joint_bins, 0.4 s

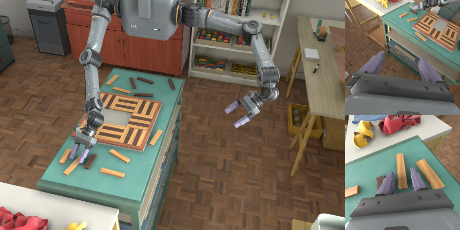R joints 51 5 -65 36 6 -41 -110, 785 -151 32, 79 -20 -58, -25 -97 0, 44. L joints 94 80 -114 66 -45 59 -146, 499 548 215, 41 -71 -57, -87 -50 0, 94. Torso joints 466. Base. Camera 1668 485 1234, -73 -14 -67, -22 97 4

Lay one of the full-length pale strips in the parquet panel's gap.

128 128 128 128 128 128 128 48 128 128 128 128 128 128 128 255 128 128 128 128
